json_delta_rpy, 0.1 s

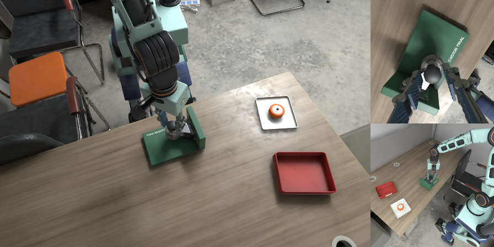R 478 14 104, 0 0 -100, -68 -73 0, 40. Base. Camera 798 1 693, -47 8 -88, 25 97 -5

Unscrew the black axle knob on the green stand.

{"arm": {"position": {"x": -0.1, "y": 0.1, "z": -0.3}, "rotation": {"roll": 0.0, "pitch": 0.0, "yaw": -12.1}}}
